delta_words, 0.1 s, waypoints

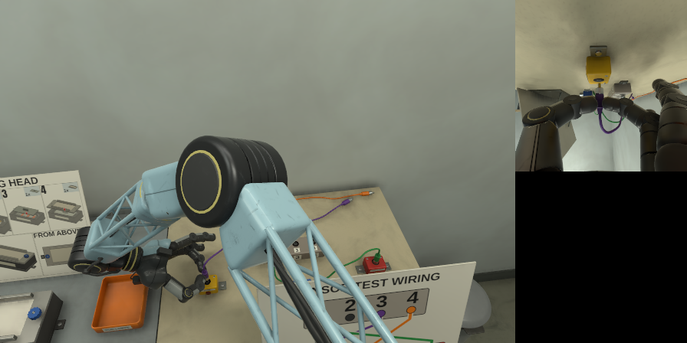R -175 796 449, 77 62 13, -11 -7 99, 6, tips 0 -18 158, 30 93 177, 0 12 162, -30 93 177. Base. Camera 1719, -3 69 72, 100 4 0

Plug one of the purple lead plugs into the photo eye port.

R down 5 away 1 tipaway 0 close 6t500513492i500501500m500480487r500501500 B501500500
